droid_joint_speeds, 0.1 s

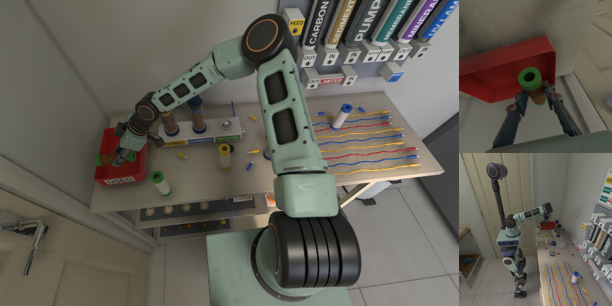R joints 6 69 58 100 -53 17 -25, 438 466 102, -2 65 -76, -100 -3 0, 37. Torso joints 438. Base. Head -8 57. Camera -9 126 741, 54 -7 -84, -13 -99 0

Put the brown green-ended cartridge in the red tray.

[-0.02, 0.02, -0.01, -0.03, 0.00, 0.01, -0.01, 1.00, -0.001, 0.000, 0.000, 0.00, 0.00, 0.00]
